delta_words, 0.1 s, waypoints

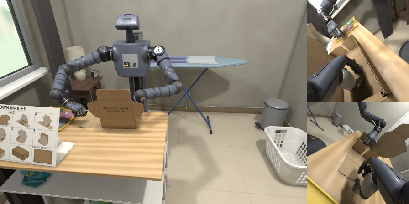R -522 710 1143, 14 99 -2, 99 -14 -7, 6, tips 18 32 106, 18 62 108, 6 43 74, -10 40 66, -22 39 60. L -204 729 1129, -1 100 -1, 100 1 -7, 15, tips 15 -34 122, 23 -63 124, 6 -65 124, -10 -41 65, -21 -39 59. Base. Camera 745, -2 47 88, 100 3 0

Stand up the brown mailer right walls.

R left 1 down 3 near 1 tipright 1 open 1t500499500i500500500m500500500r500500500l500500500 L right 2 down 11 away 1 tipaway 0 open 9t500506502i500497501m500498501l500500500 B500500500
